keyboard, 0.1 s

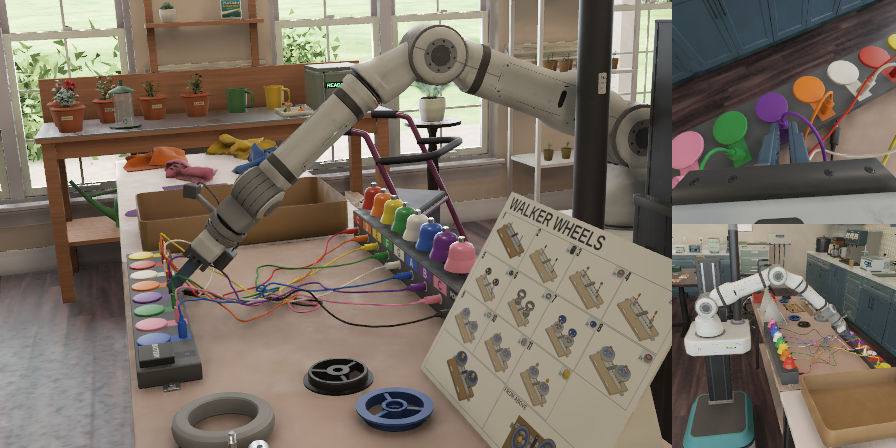R -298 450 1346, -69 71 10, 15 0 99, 11. Base. Camera 1302, -1 26 97, 100 4 0

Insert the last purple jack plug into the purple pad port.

> f5 x10
